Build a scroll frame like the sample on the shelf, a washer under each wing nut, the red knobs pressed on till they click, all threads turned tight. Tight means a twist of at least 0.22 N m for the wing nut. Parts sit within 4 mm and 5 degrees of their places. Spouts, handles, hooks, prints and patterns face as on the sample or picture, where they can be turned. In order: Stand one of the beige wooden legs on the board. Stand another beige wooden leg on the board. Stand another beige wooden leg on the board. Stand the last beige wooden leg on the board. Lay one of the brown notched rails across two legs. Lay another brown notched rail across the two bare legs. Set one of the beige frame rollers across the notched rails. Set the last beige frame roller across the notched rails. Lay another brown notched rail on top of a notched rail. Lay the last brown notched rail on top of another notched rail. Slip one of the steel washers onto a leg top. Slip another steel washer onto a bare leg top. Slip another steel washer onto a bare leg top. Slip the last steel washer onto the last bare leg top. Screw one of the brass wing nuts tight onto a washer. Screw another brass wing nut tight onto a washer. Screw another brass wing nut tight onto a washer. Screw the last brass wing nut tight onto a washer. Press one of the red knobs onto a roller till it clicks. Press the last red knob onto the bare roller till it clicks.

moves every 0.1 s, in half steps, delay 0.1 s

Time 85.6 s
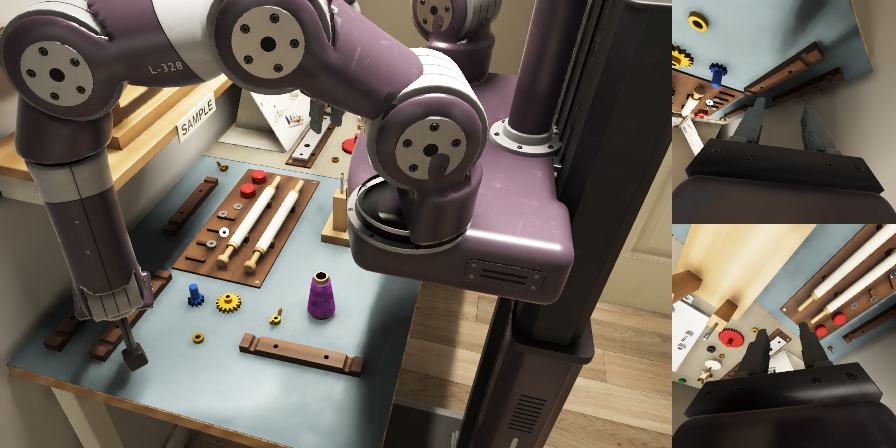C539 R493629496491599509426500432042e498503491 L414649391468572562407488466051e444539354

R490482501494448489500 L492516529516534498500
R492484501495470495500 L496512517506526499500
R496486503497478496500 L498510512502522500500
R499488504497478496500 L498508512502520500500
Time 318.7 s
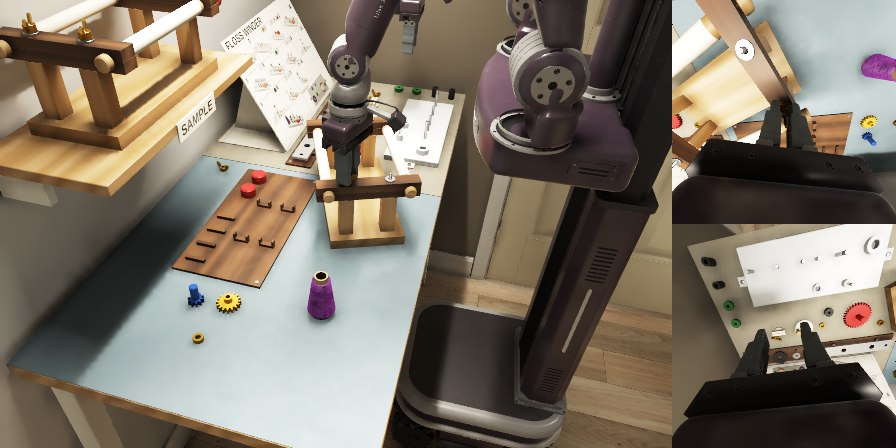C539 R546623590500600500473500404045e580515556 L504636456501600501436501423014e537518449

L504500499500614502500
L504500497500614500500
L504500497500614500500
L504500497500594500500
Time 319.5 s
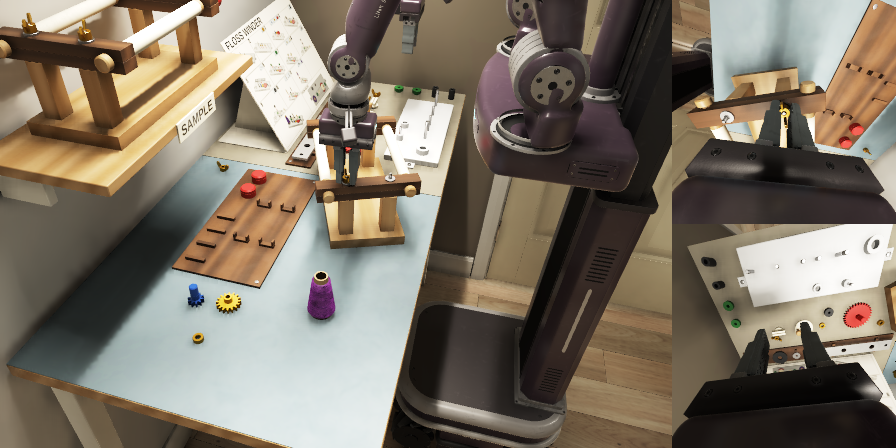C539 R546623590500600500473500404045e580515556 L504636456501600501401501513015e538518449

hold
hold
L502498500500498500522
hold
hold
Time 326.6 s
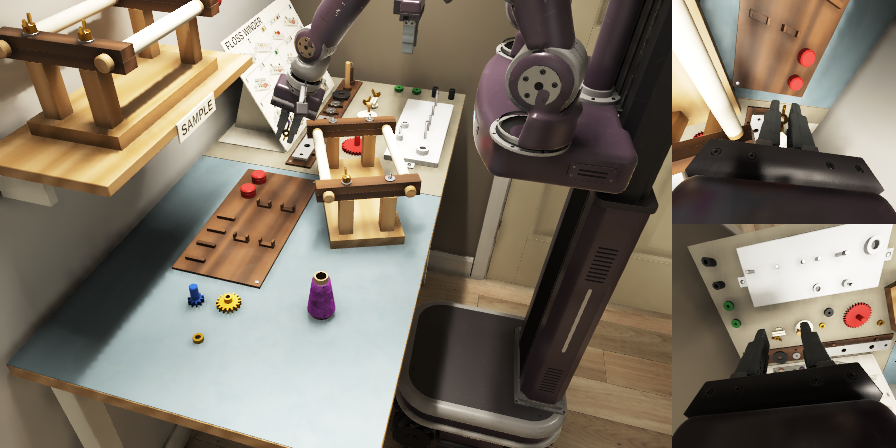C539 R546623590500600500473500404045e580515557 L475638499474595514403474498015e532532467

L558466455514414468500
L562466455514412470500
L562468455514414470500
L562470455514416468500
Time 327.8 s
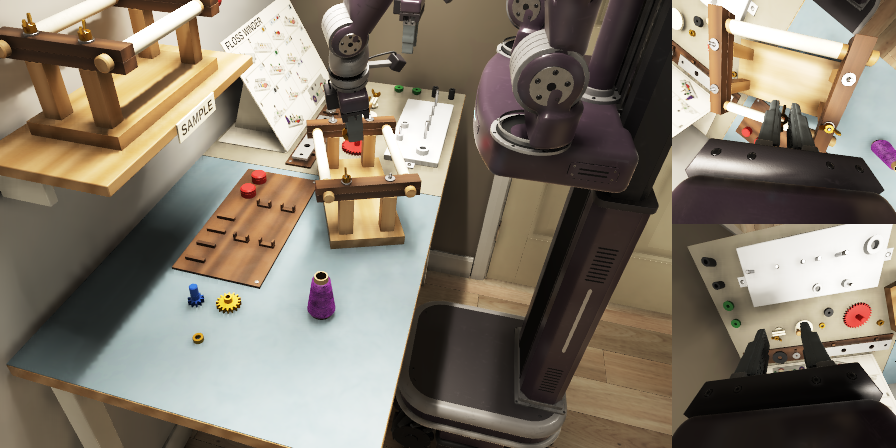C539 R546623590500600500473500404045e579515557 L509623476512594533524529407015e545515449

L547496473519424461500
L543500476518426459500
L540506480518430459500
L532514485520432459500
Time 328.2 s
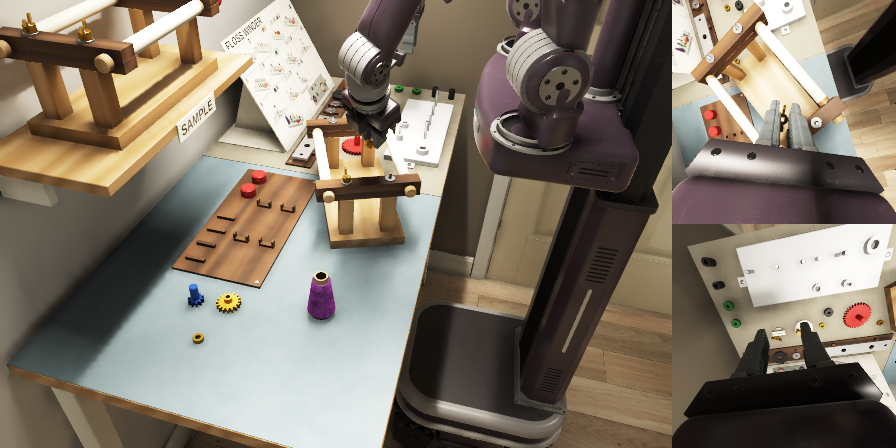C539 R546623590500600500473500404045e580515556 L518622470515584552576524440015e546514441

L525520488520436459500
L517524494517448463500
L512524498512462470500
L506514499506478483500
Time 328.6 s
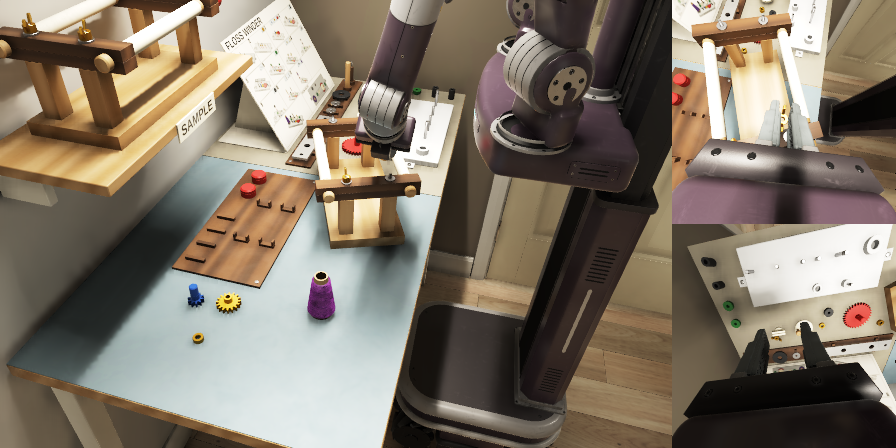C539 R546623590500600500473500404045e580515556 L522627468511572568598505479015e541519433

hold
hold
hold
L502500498
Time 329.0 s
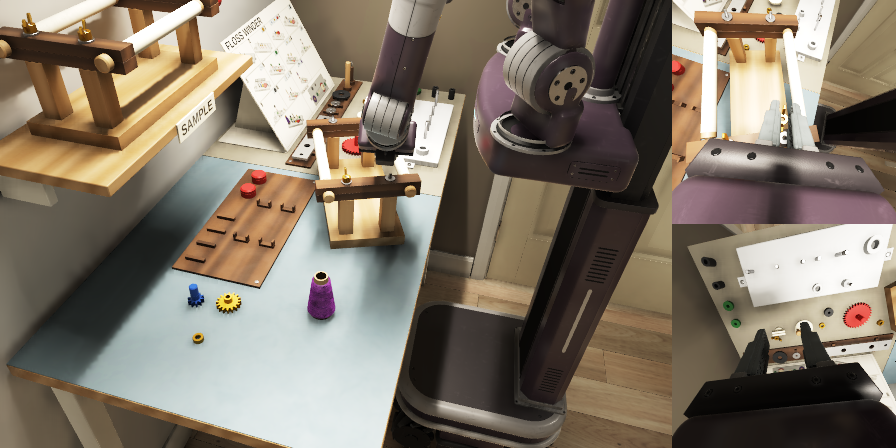C539 R546623590500600500473500404045e580515556 L523628468510571570599500486015e539522432

L503502493
L505502491
L505500489
L505500489
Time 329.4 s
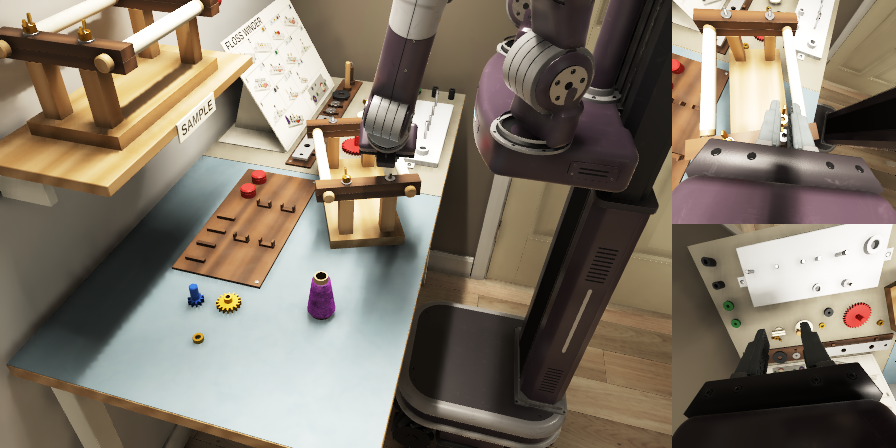C539 R546623590500600500473500404045e580515556 L523629467510571570599500486015e539522431

L505500489
L505500489
L505500489
L505502489
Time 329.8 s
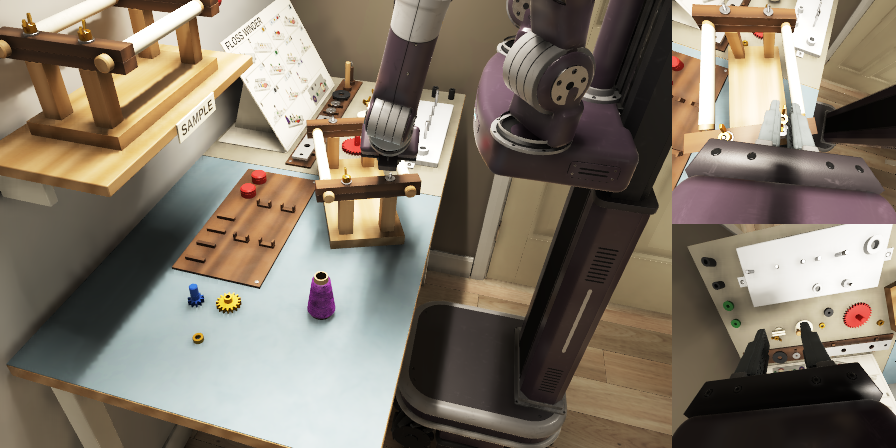C539 R546623590500600500473500404045e580515556 L524629465510571570599500486015e539522429

L505502491
L505500491
L505500489
L503500492
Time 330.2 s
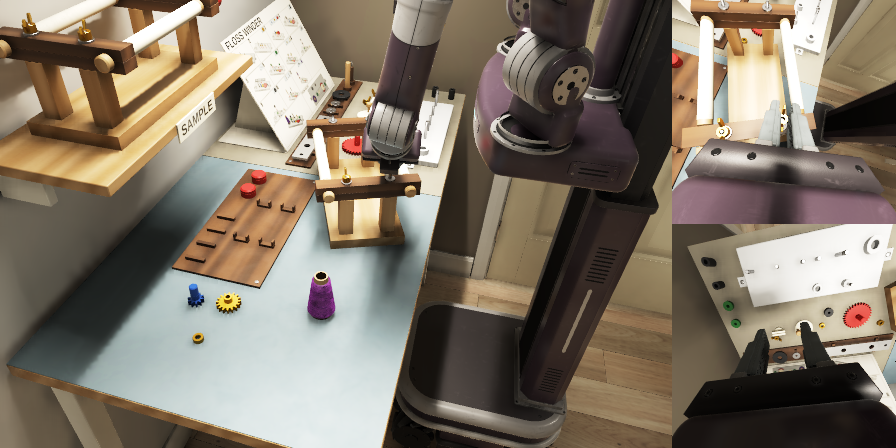C539 R546623590500600500473500404045e580515556 L524629462510571570599500486015e539523428

L503502495
L502502500
L502504500
L502504500502498502500
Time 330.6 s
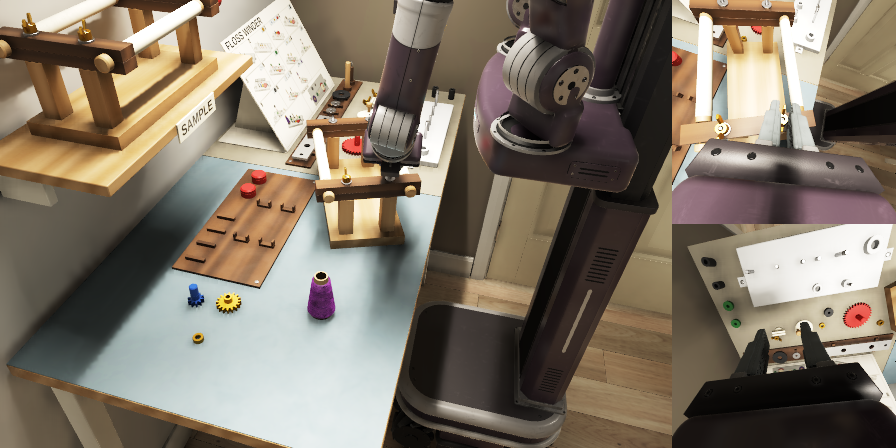C539 R546623590500600500473500404045e580515556 L525630462510571570599500485015e539523427

hold
L502504500500500500500
L502506500
L502508500
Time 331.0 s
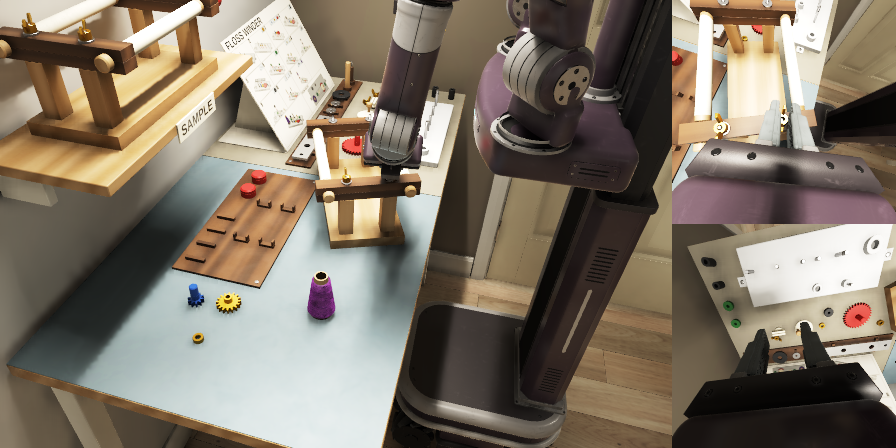C539 R546623590500600500473500404045e580515556 L525631462510570571599501486015e538524427

L502508500
L500506500
L502498500
hold
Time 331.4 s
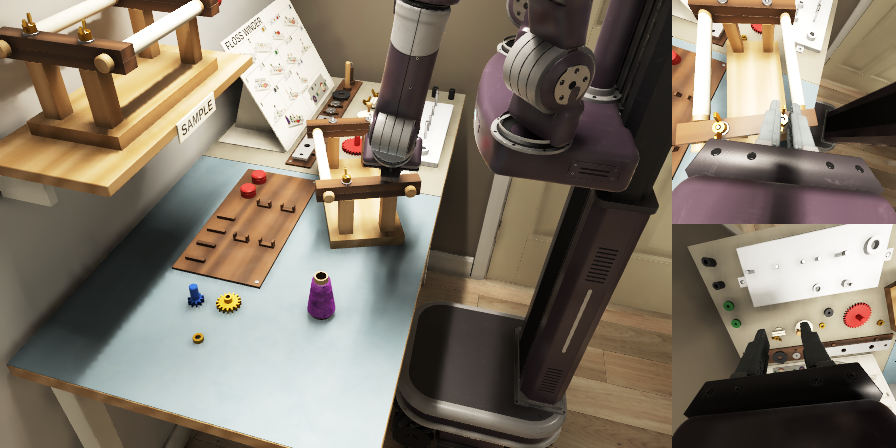C539 R547623590500600500473500404045e580515556 L525632462510570571599500486015e537525426

hold
hold
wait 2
L502498500500500500532
hold
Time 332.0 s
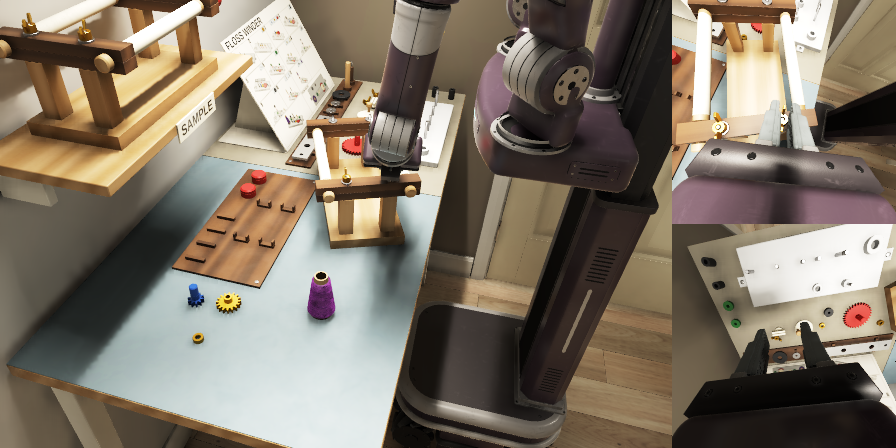C539 R546623590500600500473500404045e580515556 L525632462510570570599500486015e538525426

hold
hold
L500500500498500500500
L500500498488500502500
L502500498478500503500
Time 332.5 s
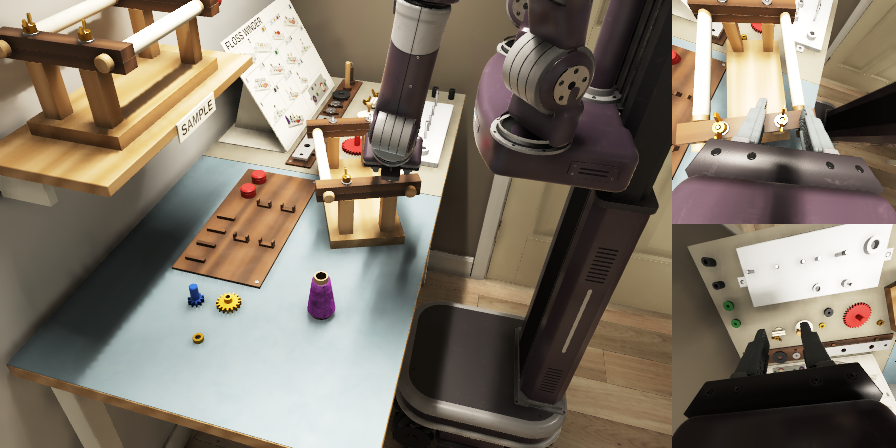C539 R546623590500600500473500404045e580515556 L525632462510571570599500486047e538524427

L502500498470500504500
L502502498466500505500
L501502496464500505500
L501502496464500505500
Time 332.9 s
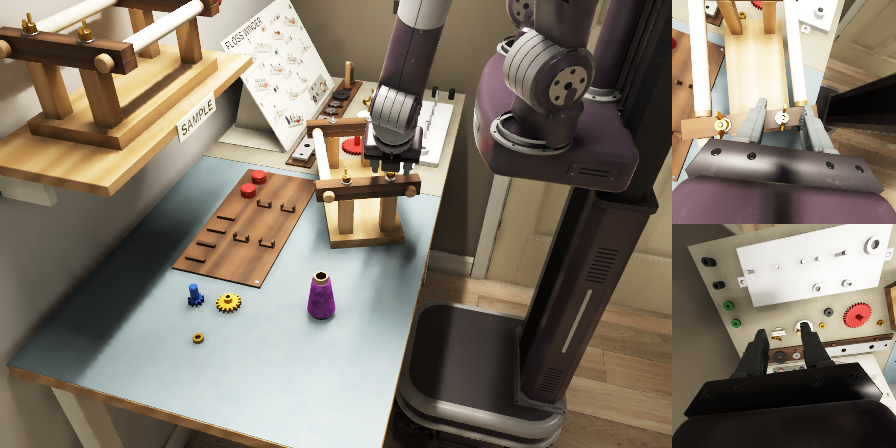C539 R546623590500600500473500404045e580515556 L525632461508583555599500486047e542519434

L501502496464502505500
L501502494464502505500
L499502494464500505500
L499502494468500504500
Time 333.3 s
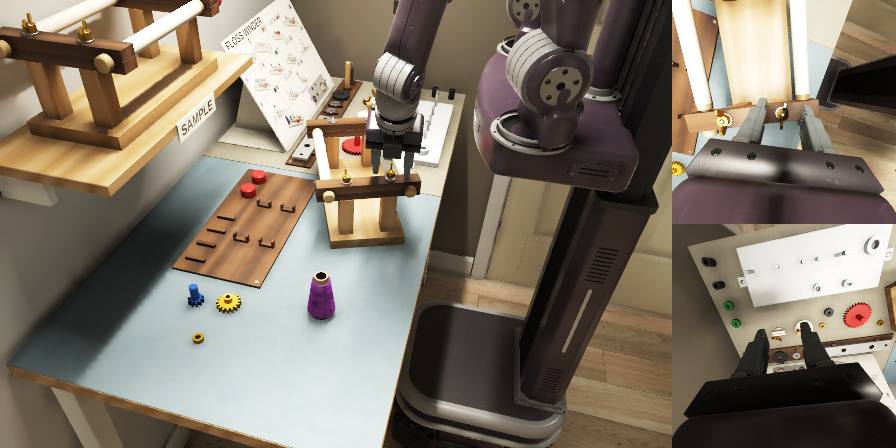C539 R546623590500600500473500404045e580515556 L525633461505595531599500485047e546513442

L499502496474500504500
L501502494476500503500
L501500494480500503500
L501500496484500502500
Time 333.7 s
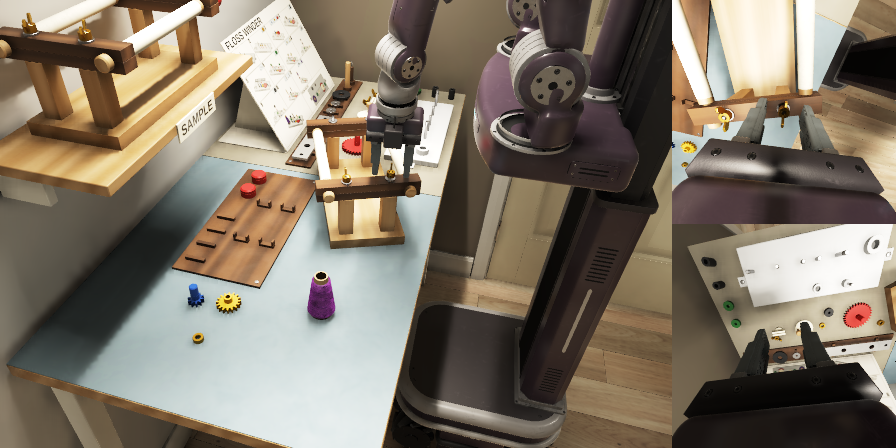C539 R546623590500600500473500404045e580515556 L525634460502599511599499485047e543510449

L502502498488500502500
L502502498492498501500
L502500498496498501500
hold
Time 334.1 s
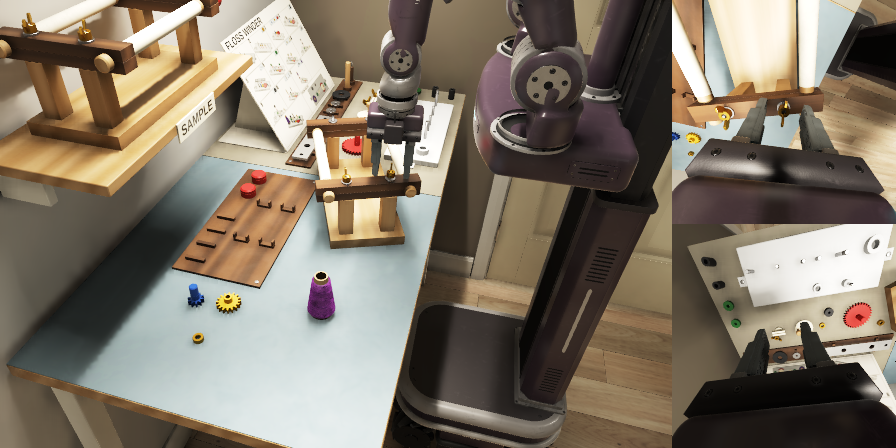C539 R546623590500600500473500404045e580515556 L525634459501600501599499485047e540509453

hold
L502498500500500500462
hold
hold
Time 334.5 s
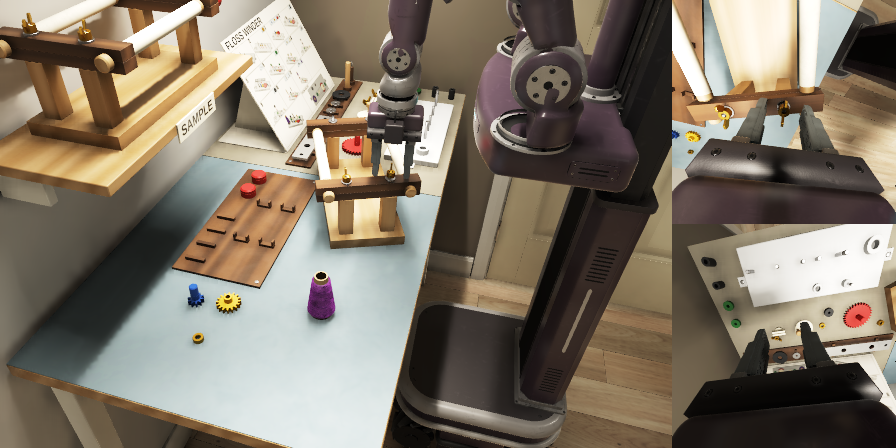C539 R546623590500600500473500404045e580515556 L525634459501600500599499486036e540509454

hold
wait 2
L502500498e506502497
L502500498500508500500
L502502498500546500500
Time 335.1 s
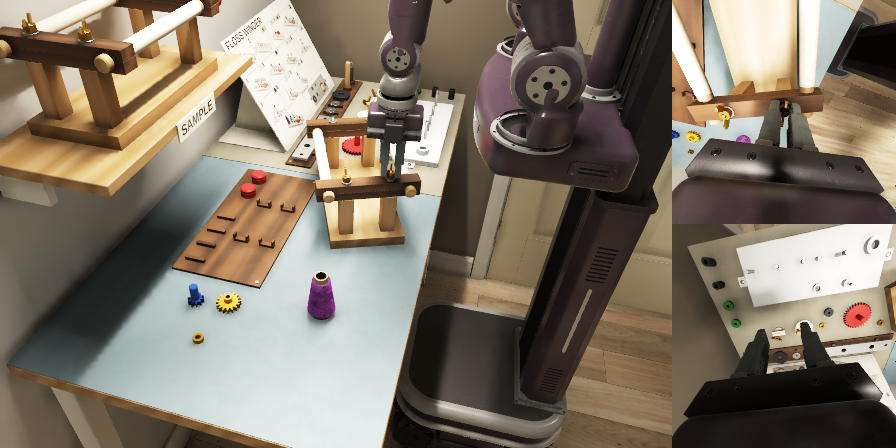C539 R546623590500600500473500404045e580516556 L525634459501600500599499486015e540509453

L502502498500588500500
L500502498500610502500
L500502500500616502500
L500502500500616500500
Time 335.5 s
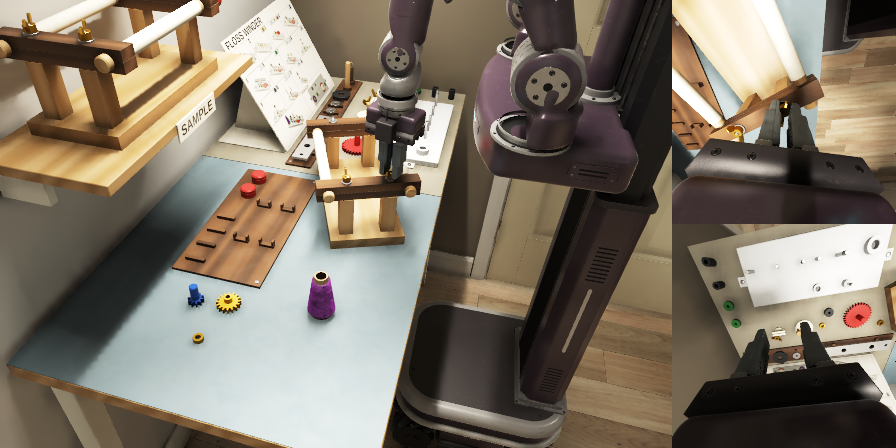C539 R546623590500600500473500404045e580516556 L525634459501600500579499438015e541509453

L502502500500616500500
L502502500502616500500
L500502500502616500500
L500500500500616500500
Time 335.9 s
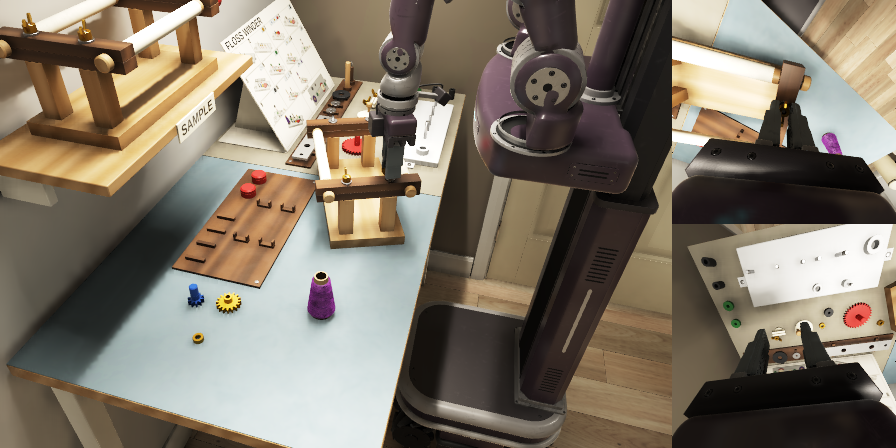C539 R546623590500600500473500404045e580516556 L525634459501600500497500400015e541509453

L500500500500616502500
L502500500500616500500
L502500498500616500500
L502500498502614500500
